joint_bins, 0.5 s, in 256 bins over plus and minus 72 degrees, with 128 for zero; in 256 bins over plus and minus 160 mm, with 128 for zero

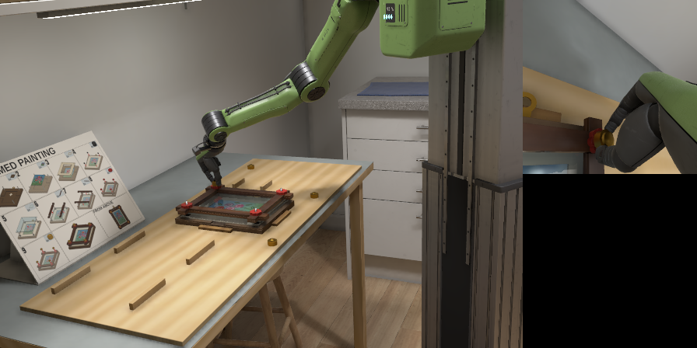R joints 3 39 65 -75 72, 342 -588 80, -27 -4 -96, 13 -99 0, 8, tips 15 30 124, 15 63 125, 7 44 65, -10 41 57. Torso joints 887. Base. Camera 997 1064 648, -42 -86 -30, -88 46 -7

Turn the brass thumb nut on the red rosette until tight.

167 123 74 110 182 0 128 128 128 128 128 128 128 128 128 128 128 128 128 128 128 128
